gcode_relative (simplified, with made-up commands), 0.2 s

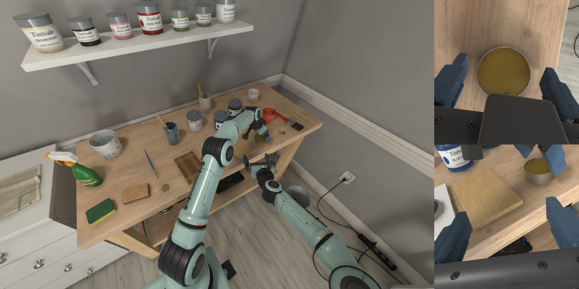R 390 381 75, 42 84 -34, 90 -45 0, 94. L 541 504 44, 50 -1 -87, 0 -100 1, 94. Camera -5 68 707, 33 57 -75, 87 -50 0

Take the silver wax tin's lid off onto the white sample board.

T2 G91 G1 X-2.3 Y-17.1 Z30.8
